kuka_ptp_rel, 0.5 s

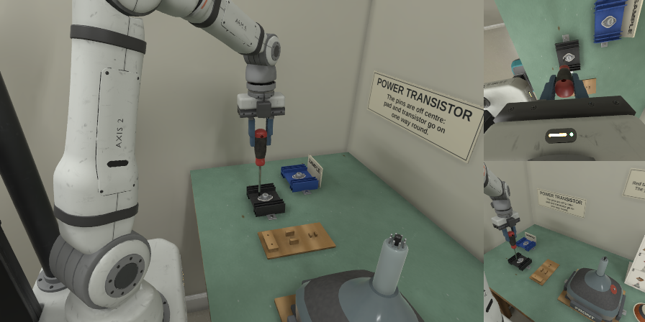R joints -41 11 106 0 63 -43, 409 301 961, 0 -1 -100, 100 -10 0, 31. Torso joints 363. Camera 189 -386 1285, 21 86 -47, 97 -24 -1

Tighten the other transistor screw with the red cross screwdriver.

PTP_REL {A1 0.00, A2 -0.19, A3 0.43, A4 0.08, A5 -0.28, A6 -60.35}
GRIP(21.6)
